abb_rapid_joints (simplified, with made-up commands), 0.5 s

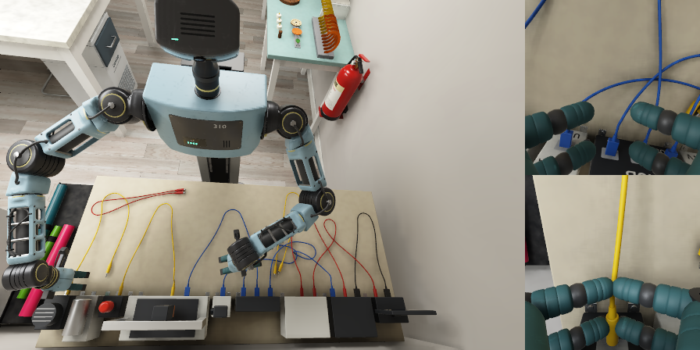R joints 50 60 -67 72 75 -72 -79, 495 -434 26, 2 0 -100, 0 100 0, 0, tips 19 -6 108, 19 7 108, -19 10 108, -19 -10 108. L joints 45 31 -57 104 55 -103 -20, 435 118 102, -1 0 -100, -22 98 0, 26, tips 19 21 109, 19 -21 109, -19 -21 109, -19 22 109. Torso joints 798. Base. Camera 542 84 984, -46 11 -88, 0 99 13
T_ROB_R: MoveAbsJ [50.5,59.8,-67.1,72.4,74.9,-71.6,-79.3], v10, fine, tool0;
T_ROB_R: g_MoveTo 0.0;
T_ROB_R: Set_thumb [18.6,-5.8,108.0];
T_ROB_R: Set_index [18.6,7.0,108.0];
T_ROB_R: Set_middle [-18.6,9.6,107.7];
T_ROB_R: Set_ring [-18.6,-10.1,107.9];
T_ROB_L: MoveAbsJ [44.7,31.5,-57.0,104.0,54.7,-102.8,-20.1], v10, fine, tool0;
T_ROB_L: g_MoveTo 26.0;
T_ROB_L: Set_thumb [18.5,20.9,109.2];
T_ROB_L: Set_index [18.6,-21.3,109.1];
T_ROB_L: Set_middle [-18.6,-21.4,109.1];
T_ROB_L: Set_ring [-18.6,21.6,109.1];
Set_torso [797.8];
Set_base [0.0,0.0,0.0];

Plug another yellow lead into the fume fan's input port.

T_ROB_R: MoveAbsJ [51.1,58.5,-67.1,70.5,74.8,-72.0,-80.1], v20, fine, tool0;
T_ROB_R: Set_thumb [18.6,-3.7,106.9];
T_ROB_R: Set_index [18.6,3.1,106.3];
T_ROB_R: Set_middle [-18.6,5.1,105.4];
T_ROB_R: Set_ring [-18.6,-5.6,105.5];
T_ROB_L: MoveAbsJ [44.9,31.3,-57.0,103.5,54.7,-102.7,-20.4], v10, fine, tool0;
T_ROB_L: Set_thumb [18.5,21.6,109.0];
T_ROB_L: Set_index [18.6,-22.2,109.4];
T_ROB_L: Set_middle [-18.6,-21.3,109.2];
T_ROB_L: Set_ring [-18.6,21.3,109.0];
